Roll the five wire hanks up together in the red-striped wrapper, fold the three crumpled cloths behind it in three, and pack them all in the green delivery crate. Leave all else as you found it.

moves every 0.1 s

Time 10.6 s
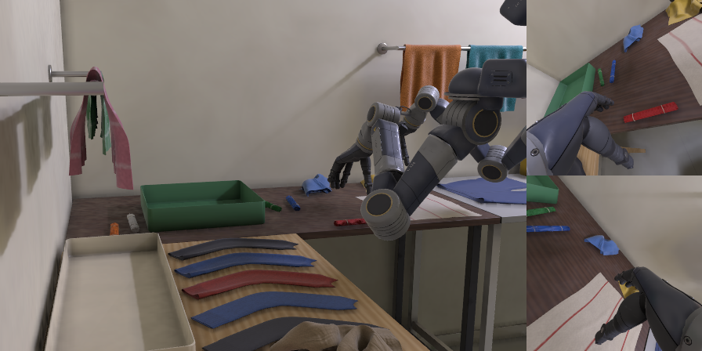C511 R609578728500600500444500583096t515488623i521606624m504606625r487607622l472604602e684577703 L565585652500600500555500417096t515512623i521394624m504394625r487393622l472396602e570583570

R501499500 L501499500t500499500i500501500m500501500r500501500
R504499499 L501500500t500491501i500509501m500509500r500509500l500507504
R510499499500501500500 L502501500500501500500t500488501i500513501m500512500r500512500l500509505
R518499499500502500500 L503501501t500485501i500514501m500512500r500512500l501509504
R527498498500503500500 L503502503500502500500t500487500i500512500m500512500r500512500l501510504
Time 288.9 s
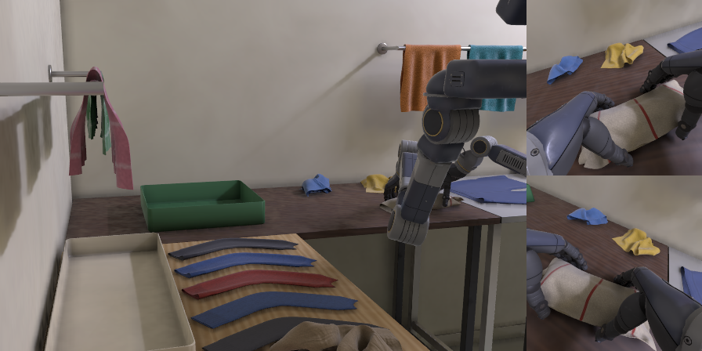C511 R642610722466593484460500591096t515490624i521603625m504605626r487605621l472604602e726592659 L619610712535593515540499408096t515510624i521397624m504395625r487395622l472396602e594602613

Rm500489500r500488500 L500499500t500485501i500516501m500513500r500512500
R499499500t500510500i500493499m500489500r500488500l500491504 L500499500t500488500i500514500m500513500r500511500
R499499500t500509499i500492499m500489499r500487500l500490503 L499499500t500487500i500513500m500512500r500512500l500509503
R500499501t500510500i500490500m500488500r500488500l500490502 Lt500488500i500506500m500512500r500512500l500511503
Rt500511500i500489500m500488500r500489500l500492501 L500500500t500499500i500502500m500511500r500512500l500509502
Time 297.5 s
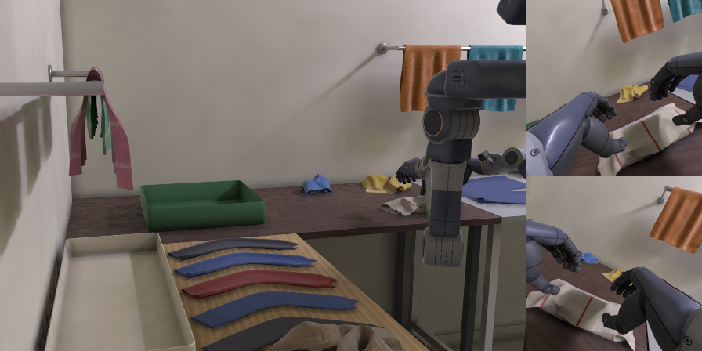C511 R648593712449581528463450579045t515516624i521576625m504577625r487577622l473579609e726605625 L622592702515581556533550420045t515483624i521424625m504423625r487422621l473421609e606607588

R505479516490503490500e529474571 L479482513485502501500
R507481518490503489500e518469566 L475483514485502502500
R507482518491502489500 L474484514486503502500
R507482517492502489500 L476485514487503502500
R507484515493502490500 L479486513488502502500
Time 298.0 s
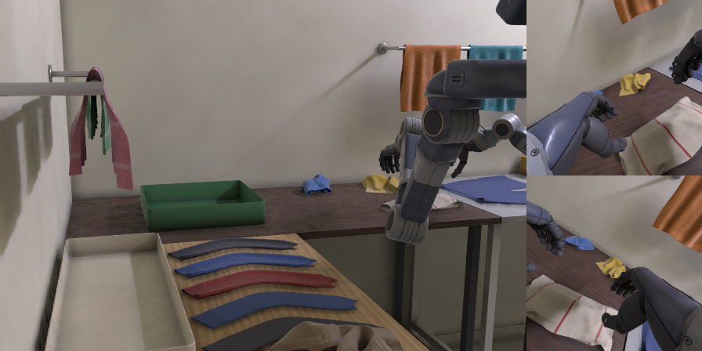C511 R652584721468594514460473587045t515516624i521576625m504577625r487577622l473579609e735589659 L609584709514594532528527408045t515483624i521424625m504423625r487422621l473421609e592600616

R506488512494501492500 L483488510490502502500
R504492508496501495500 L488492506494502502500
R502495504498501497500 L493495503497501501500
hold
hold
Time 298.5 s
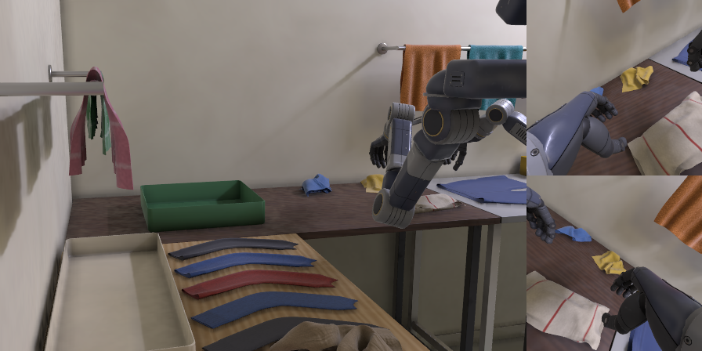C511 R654580725477597508459483590045t515516624i521576625m504577625r487577622l473579609e734581668 L603580712513597521525517405045t515483624i521424625m504423625r487422621l473421609e587594626

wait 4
L501500499
hold
hold
L500499499
hold
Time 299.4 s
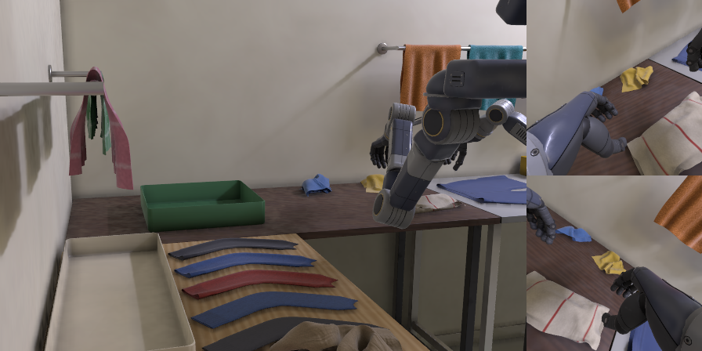C511 R654580725477597508459482590045t515516624i521576625m504577625r487577622l473579609e734581668 L603580712513597521525518405045t515483624i521424625m504423625r487422621l473421609e587594626

B505505500
B514513500
B524524499
B532532499
B538538499
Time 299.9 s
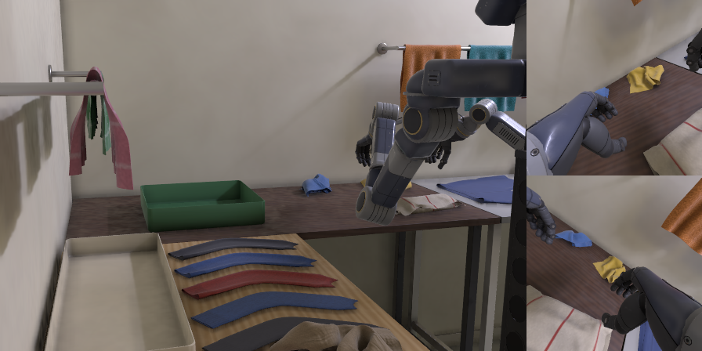C511 R644580732476597508459482590045t515516624i521576625m504577625r487577622l473579609e723581674 L593580719512597521525518405045t515483624i521424625m504423625r487422621l473421609e576594633

B542541499
B542542499
L501498498500500500500 B539539499
B534533499
L502498498 B526526499
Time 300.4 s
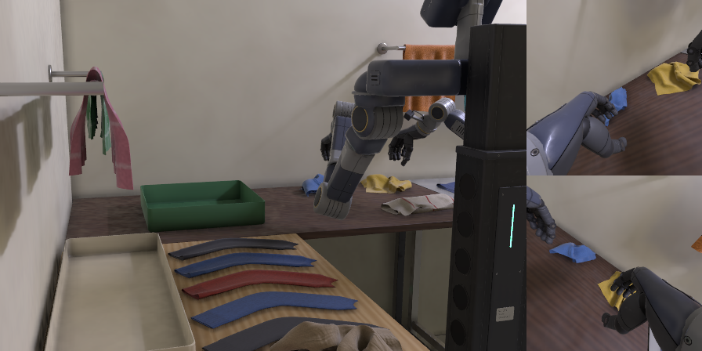C511 R615580749477597508460483590045t515516624i521576625m504577625r487577622l473579609e697581690 L564581736513597521524517405045t515483624i521424625m504423625r487422621l473421609e550594649

B516517500
B507507500
hold
hold
hold
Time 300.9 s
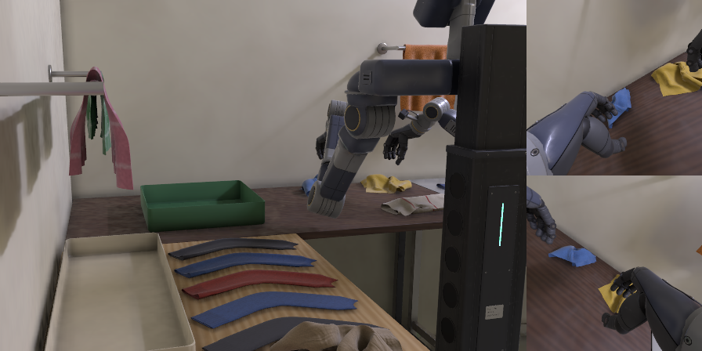C511 R613580750477597509460482590045t515516624i521576625m504577625r487577622l473579609e692581692 L562580737513597521524518405045t515483624i521424625m504423625r487422621l473421609e545594652

hold
hold
hold
hold
hold
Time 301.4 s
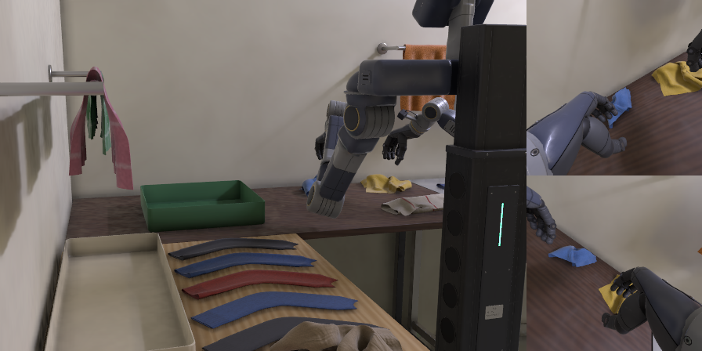C511 R612580750477597508460483590045t515516624i521576625m504577625r487577622l473579609e692581693 L561580738513597521524517405045t515483624i521424625m504423625r487422621l473421609e545594652

hold
R501500502t500504500i500497500m500496500r500495500l500495500 L501500500t500496500i500504500m500503500r500504500l500505500
R502501505499501499500t500505500m500495500r500494500l500494500 L501500501499501500500t500495500m500504500
R504502510498501498500t500505500i500496500r500494500l500494500 L503500503i500504500r500504500
R506503514497502497500t500503500m500496500 L504500504499502501500i500501500m500500501
R508504518497502496500t500503500i500497500 L505501505498503501500t500493499i500503500m500501500
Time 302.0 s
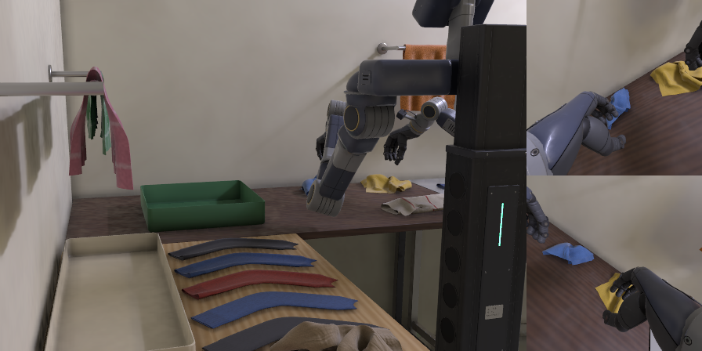C511 R614581755480598506461486591035t516522624i521572625m504571625r487571622l473572609e691579695 L563581739513597519522516404037t515479624i521428625m504426625r487427621l473425609e545593653

R509505521497502496500t500499500i500501500m500501500 L506501506498503501500t500498500i500501500m499500500
R509506523496503496500t500505499i500498500m500499500 L507501508497504501500t500493499i500504500m500503500
R509506523496503495500t499500500i500501500m500499500 L508501509497505501500t500503500i500499500m500501500
R509506523497503495500t500506499i500497500m500497499 L509502510497505501500m500501500
R510505523497503495500t501511498i500494499m500496499 L510502511496505501500
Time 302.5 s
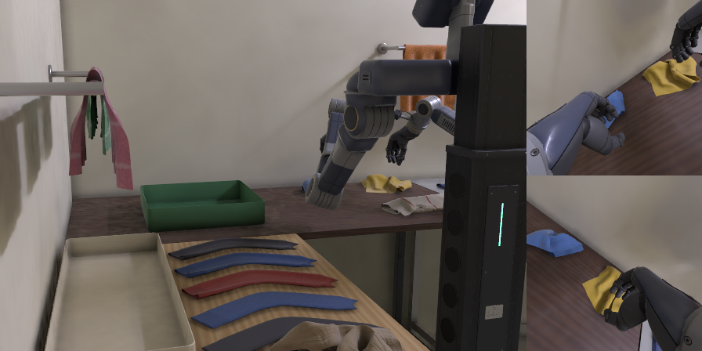C511 R619585767488599500465496593030t515525623i521571625m504569625r487570622l473572609e689573700 L566582744512598513514511402033t515476624i521429625m504428625r487427621l473425609e545589659

R510505523496503496500t500499500i500501500m500500501 L510502511496505501500t500502501
R510505523496503496500t500503500i500499500m500499500 L509502511497505501500
R509506523497503495500t499494502i500501501m500502501e493483512 L509502510497505502500
R509506523497503495500i500500501 L508501509497505502500
R509505523497503496500 L507501508497504501500
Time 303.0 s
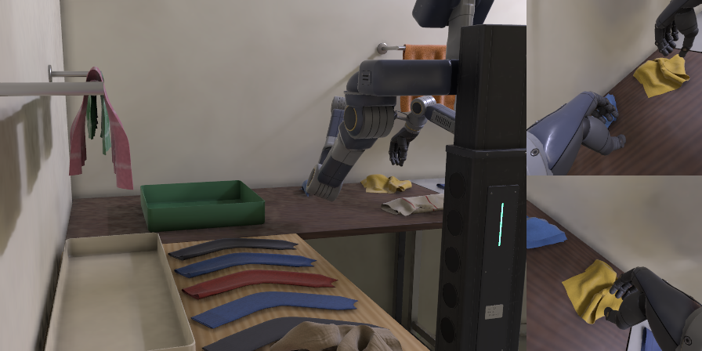C511 R625589780497600492470506595028t515526624i521569625m504569625r487570622l473572609e685565706 L571583750510599504505504400035t515478625i521428625m504428625r487427621l473425609e545584665

R509505522497502496500 L506501508498503500500
R508504519497502496500 L505501506498503500500
R506503516498502496500 L504500504498502501500
R504502511499502497500 L503500502499501501500
R503502506 L502500501500501500500
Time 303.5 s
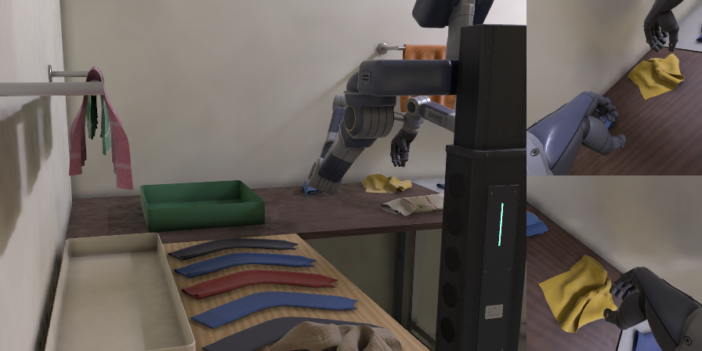C511 R629591790503599487474514596030t515525624i521570626m504569626r487570622l473572609e679557711 L574584753509600500500500400035t515478625i521428625m504428625r487427621l473425609e547580669

R502500502500500500500
R500499500500500500500
hold
hold
hold
L500499499
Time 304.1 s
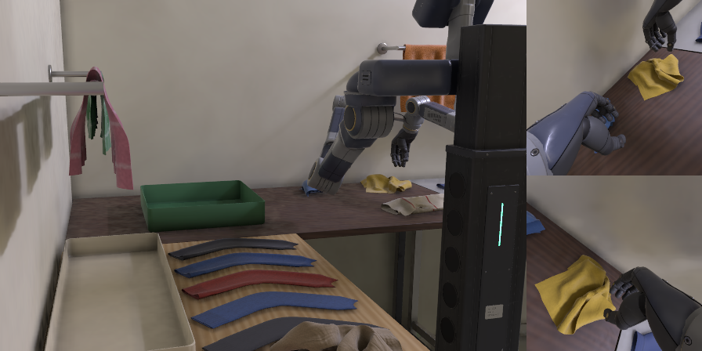C511 R629592791503599487475514596030t515525624i521570626m504569626r487570622l473572609e678557711 L574584753509600500500500400035t515478625i521428625m504428625r487427621l473425609e547580669

R501500499
R501501499499500500500
R501503500
R501505502498500499500
R501508503497500499500
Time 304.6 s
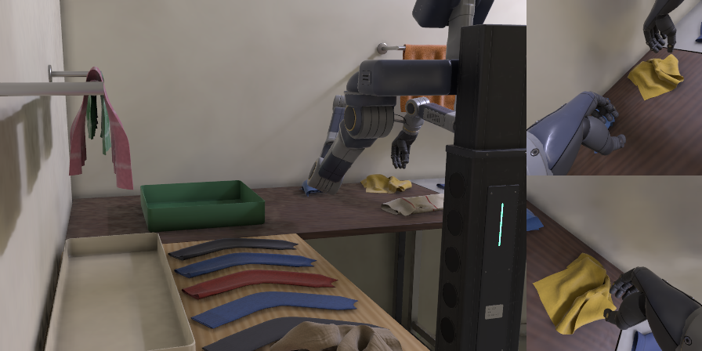C511 R630594792504599484475517595030t515525624i521570626m504569626r487570622l473572609e677556711 L574584753509600500500500400035t515478625i521428625m504428625r487427621l473425609e547580669

R502509503497500499500
R502510504497500499500
R502510504496500499500
R502510504496500499500
R502510503497500499500
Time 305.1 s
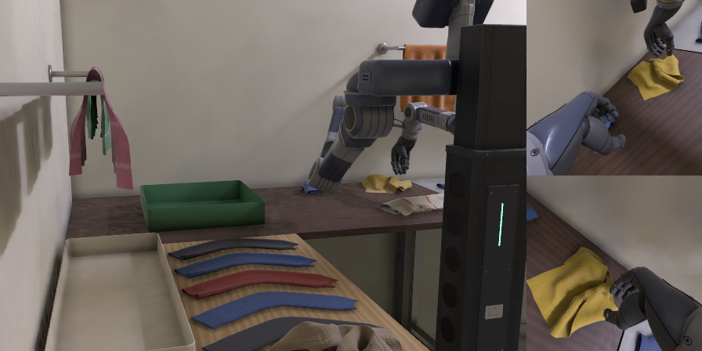C511 R631599795506597477475523594030t515525624i521570626m504569626r487570622l473572609e671553713 L574584753509600500500500400035t515478625i521428625m504428625r487427621l473425609e547580669

R501509501498500499500
R501508500
R500508499
R500508499500500500500
R500506499
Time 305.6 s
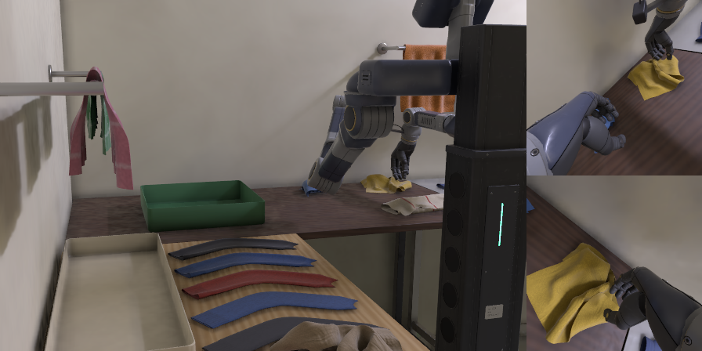C511 R631605796506597475475526593030t515525624i521570626m504569626r487570622l473572609e668553713 L574584753509600500500500400035t515478625i521428625m504428625r487427621l473425609e547580669

R499506498500500500500
R499506497
R500505497
R500503498
R500502498
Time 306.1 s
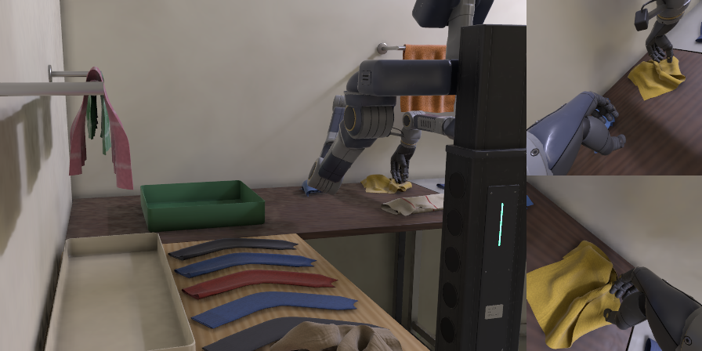C511 R631608795507597475475526593030t515525624i521570626m504569626r487570622l473572609e668554713 L574584753509600500500500400035t515478625i521428625m504428625r487427621l473425609e547580669

R499501498
hold
hold
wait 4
R500498497
hold
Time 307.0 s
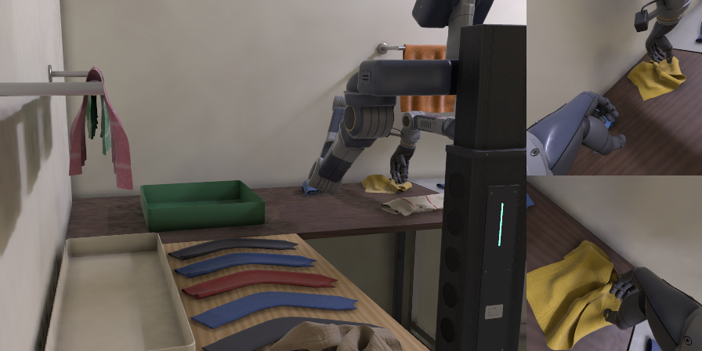C511 R631608795507597475475526593029t515525624i521569626m504569626r487570622l473572609e668555713 L574584753509600500500500400035t515478625i521428625m504428625r487427621l473425609e547580669

R501499498
hold
hold
R499499498500499500500
R499499498500497499500
R498498498501494498500
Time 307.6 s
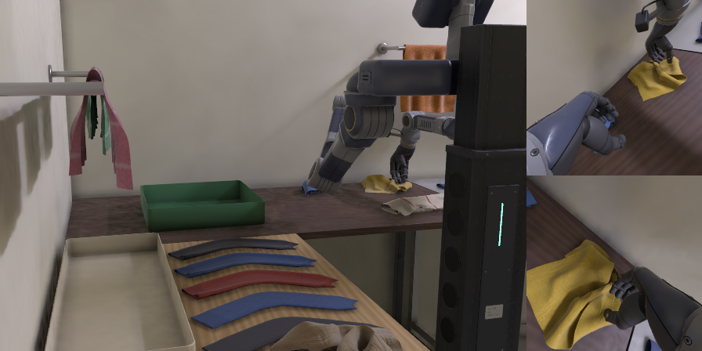C511 R631608795508597475474526593029t515525624i521569626m504569626r487570622l473572609e668554713 L574584753509600500500500400035t515478625i521428625m504428625r487427621l473425609e547580669

R498498498502492498500
R497499497502490497500
R497499497501489497500
R496498498501488497500
R496498498502487496500
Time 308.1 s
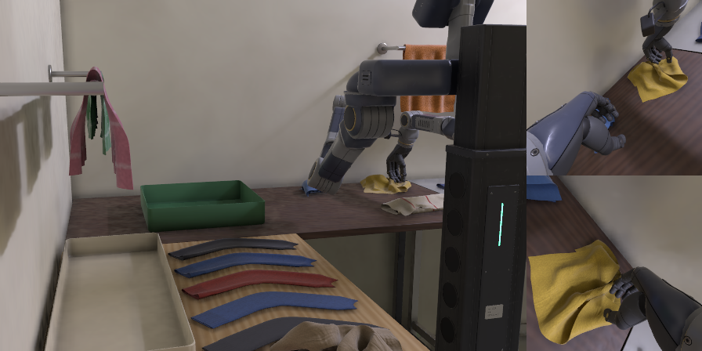C511 R629607795518596481456525586029t515525624i521569626m504569626r487570622l473572609e667554713 L574584753509600500500500400035t515478625i521428625m504428625r487427621l473425609e547580669

R497498497502487496500
R498498497502488497500
R498498497502488497500
R498499497502488497500
R497499496502488498500
